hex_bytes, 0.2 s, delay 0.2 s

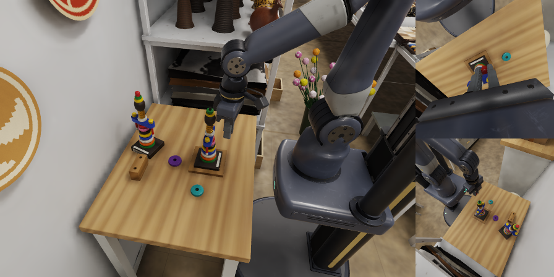R 72 469 532, 0 100 -1, -35 -1 -94, 15. Base. Camera 677, 2 68 73, 100 -2 0

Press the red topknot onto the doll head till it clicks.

6A57346E2800800800EDE800800800
